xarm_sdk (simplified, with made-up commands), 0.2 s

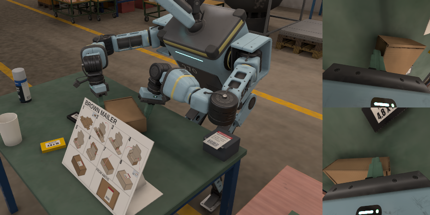R 569 -158 49, 1 18 -98, -27 -95 -17, 0. L 465 26 52, 28 -14 -95, 87 -37 31, 0. Base. Camera 1153 882 727, -58 -64 -50, -74 67 0
right.set_servo_cartesian([569.4, -158.4, 48.7, -170.1, 2.2, -15.4])
right.set_gripper_position(0)
left.set_servo_cartesian([465.0, 25.6, 52.1, 161.9, 1.4, 66.5])
left.set_gripper_position(0)
base.move(0.0, 0.0, 0.0)

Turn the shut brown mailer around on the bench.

right.set_servo_cartesian([554.7, -169.0, 48.7, -170.0, 1.5, -11.4])
left.set_servo_cartesian([485.5, 33.1, 52.1, 163.0, 3.6, 71.1])
